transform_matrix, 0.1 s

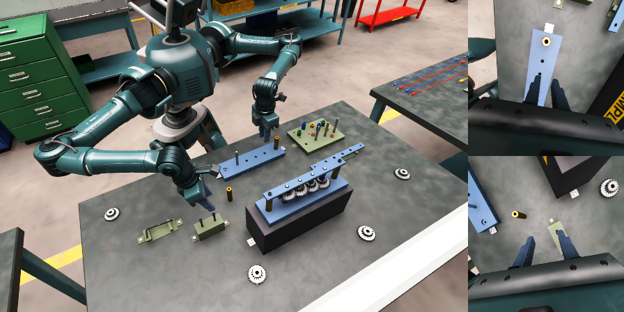R 389 -353 129, 24 24 -94, 71 -71 0, 46. L 403 -17 134, 0 1 -100, 86 -52 0, 22. Base. Camera 722 -667 779, -41 56 -72, 84 54 -6
right matrix: 0.666 0.707 0.238 0.389 0.667 -0.707 0.236 -0.353 0.335 0.002 -0.942 0.129; gripper: 0.046
left matrix: 0.518 0.855 0.003 0.403 0.855 -0.518 0.011 -0.017 0.011 -0.003 -1.000 0.134; gripper: 0.022
base: 0.000 0.000 0.000

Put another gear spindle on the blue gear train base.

left matrix: 0.518 0.855 0.005 0.435 0.855 -0.518 0.014 0.026 0.014 -0.003 -1.000 0.135
